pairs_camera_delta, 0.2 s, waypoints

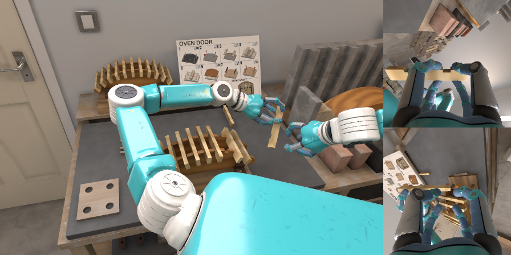R 303 42 740, -25 21 94, -81 48 -33, 36, tips 0 -25 123, 25 0 123, 0 25 123, -25 0 123. L 286 -40 841, 93 31 21, 3 -61 79, 33, tips 0 22 122, 23 0 122, 0 -24 122, -25 0 122. Base. Camera 1551, 3 -77 -64

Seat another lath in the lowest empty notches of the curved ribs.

R: position x=+0 y=+0 z=+0 rotation rx=-0.5 ry=+0.2 rz=-0.3 grip=-1 thumb thumb_x=+0 thumb_y=+0 thumb_z=+0 index index_x=+1 index_y=+0 index_z=-1 middle middle_x=+0 middle_y=+0 middle_z=+0 ring ring_x=+0 ring_y=+0 ring_z=+0 | L: position x=+10 y=+5 z=-4 rotation rx=-7.2 ry=-0.3 rz=-4.3 grip=-14 thumb thumb_x=+0 thumb_y=-28 thumb_z=-17 index index_x=-39 index_y=-1 index_z=-30 middle middle_x=-1 middle_y=+40 middle_z=-30 ring ring_x=+40 ring_y=-1 ring_z=-30
